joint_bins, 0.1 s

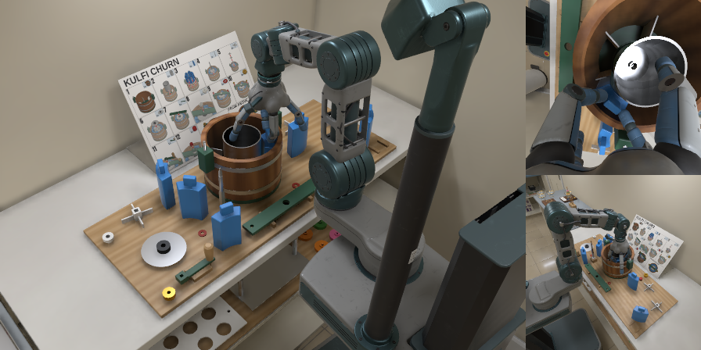R joints -5 9 -3 119 0 64 19, 522 -7 163, 0 0 -100, 92 -40 0, 34, tips 0 -27 157, 97 0 156, 0 27 157, -97 0 156. Torso joints 582. Base. Camera -372 686 1039, 59 -44 -68, -60 -80 0

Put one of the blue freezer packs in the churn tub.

128 128 128 128 128 128 128 72 128 128 128 131 128 126 128 128 128 126 128 127 128 128 128 128
